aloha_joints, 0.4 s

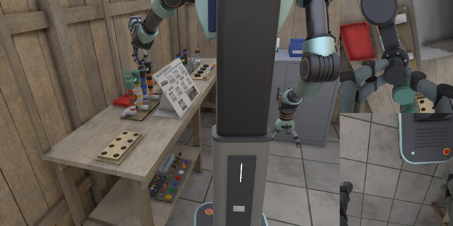R joints -40 0 92 0 -52 -90, 119 -236 750, 0 0 -100, 0 100 0, 126, tips 0 -75 146, 12 74 147, -12 74 147. L joints 38 34 62 27 -103 43, 555 522 1089, 1 1 -100, -52 -85 -1, 17, tips 0 16 144, 12 -19 146, -12 -16 146. Torso joints 918. Base. Camera -932 138 1451, 89 14 -43, 11 -99 -8
[0.656, 0.602, 1.084, 0.468, -1.797, 0.746, 0.13, 0.000, 0.016, 0.144, 0.012, -0.019, 0.146, -0.012, -0.016, 0.146, -0.694, -0.003, 1.603, -0.001, -0.908, -1.575, 1.00, 0.000, -0.075, 0.146, 0.012, 0.074, 0.147, -0.012, 0.074, 0.147, 0.918, 0.000, 0.000, 0.000]

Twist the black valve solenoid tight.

[0.656, 0.609, 1.066, 0.487, -1.790, -0.215, 0.02, 0.000, -0.014, 0.126, 0.012, 0.009, 0.133, -0.012, 0.010, 0.133, -0.694, -0.004, 1.605, -0.002, -0.909, -1.575, 1.00, 0.000, -0.075, 0.146, 0.012, 0.074, 0.147, -0.012, 0.074, 0.147, 0.918, 0.000, 0.000, 0.000]
